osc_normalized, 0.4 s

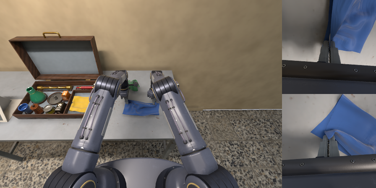R 582 -100 20, -26 0 -97, -63 76 17, 2. L 590 104 20, -25 -9 -96, -97 0 25, 2. Base. Head 0 52. Camera 51 0 800, 62 0 -79, 0 -100 0

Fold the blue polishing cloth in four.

[-0.001, -0.002, -0.005, 0.000, 0.000, 0.000, 0.60, 0.000, 0.005, 0.000, 0.000, 0.000, 0.000, 0.60, 0.000, 0.000, 0.000, 0.000, 0.000]
